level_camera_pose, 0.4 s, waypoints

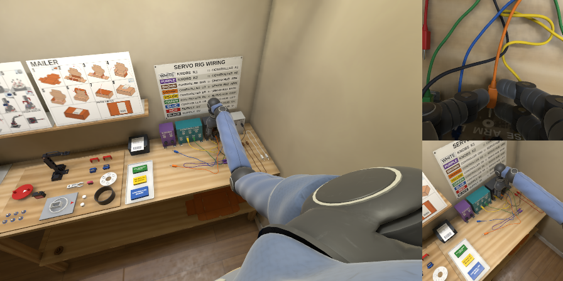R 32 886 921, 6 100 3, -95 7 -31, 6, tips 0 -15 176, 15 14 178, -15 13 178. Base. Head -34 45. Camera 944, 0 71 70, 100 0 0
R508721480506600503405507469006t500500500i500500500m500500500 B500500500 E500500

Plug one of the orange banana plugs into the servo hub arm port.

R507722484506600503405507470000t500516493i500486495m500487495 E501500
